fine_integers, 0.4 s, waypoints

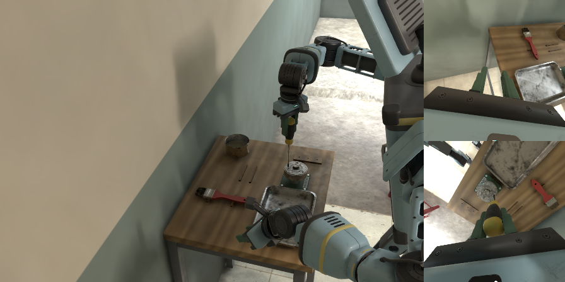R 407 -74 236, 1 0 -100, 60 80 0, 29. L 438 367 179, 64 -30 -71, -42 -91 1, 31. Base. Camera 209 1133 1053, 30 -76 -57, -94 -33 -7
40663,-7401,23582,9882,29760,-13,2894,43789,36739,17905,26916,-5839,11128,3121,0,0,0

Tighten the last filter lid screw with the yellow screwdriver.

40909,-6891,23582,-4798,31011,19,84,43783,36732,17843,26915,-5841,11131,3121,65,-64,1
